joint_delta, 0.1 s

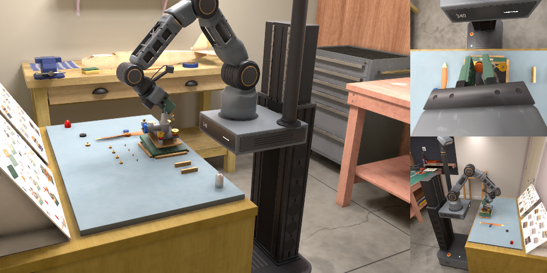R joints -7 30 106 -1 91 -1, 367 32 167, -72 -10 -68, -15 99 1, 18. Torso joints 532. Base. Camera 851 1285 550, -42 -84 -34, -90 44 2

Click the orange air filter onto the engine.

R484506501500502508482 T499 B500500500
